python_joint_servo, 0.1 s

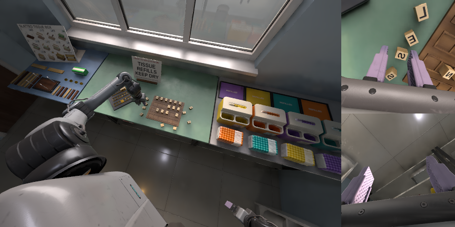R joints 8 71 -40 118 -71 -31 121, 280 -369 887, 0 0 -100, 0 100 0, 94. L joints -5 49 6 87 -84 -43 -56, 350 513 863, 4 4 -100, 70 -72 0, 36. Torso joints 542. Base. Head 45 66. Camera 202 42 1652, 29 29 -91, 71 -71 0
right.servo_j([0.146, 1.236, -0.703, 2.060, -1.234, -0.546, 2.109])
right.gripper.move(0.094)
left.servo_j([-0.085, 0.847, 0.104, 1.527, -1.460, -0.756, -0.976])
left.gripper.move(0.036)
torso.move(0.542)
base.move(0.000, 0.000, 0.000)
head.move(0.785, 1.151)

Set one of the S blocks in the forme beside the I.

right.servo_j([0.145, 1.236, -0.704, 2.058, -1.232, -0.547, 2.107])
left.servo_j([-0.056, 0.899, -0.009, 1.534, -1.455, -0.671, -0.975])
head.move(0.784, 1.152)
